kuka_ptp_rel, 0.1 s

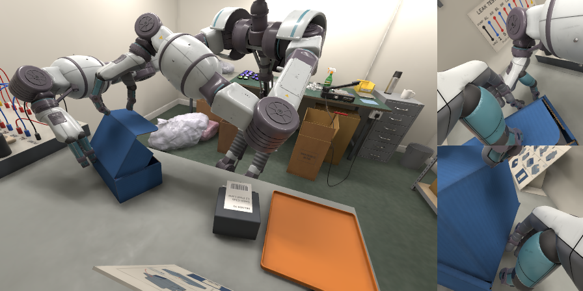R joints 91 22 -61 55 99 -84 -60, 832 -68 83, -20 0 -98, 0 100 0, 32, tips 21 32 153, 30 84 155, 6 84 154. L joints 89 23 -62 112 32 -102 68, 715 -50 239, 7 -1 -100, -100 -1 -7, 55, tips 21 -21 153, 30 -96 154, 6 -96 154. Torso joints 472. Base. Camera 918 604 491, -62 -59 -51, -72 69 9

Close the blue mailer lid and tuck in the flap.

R: PTP_REL {A1 -0.01, A2 0.05, A3 0.01, A4 0.11, A5 0.00, A6 0.01, A7 0.05}
R: GRIP(32.0)
L: PTP_REL {A1 -0.77, A2 0.29, A3 -0.85, A4 0.73, A5 -1.97, A6 0.61, A7 0.62}
L: GRIP(55.0)
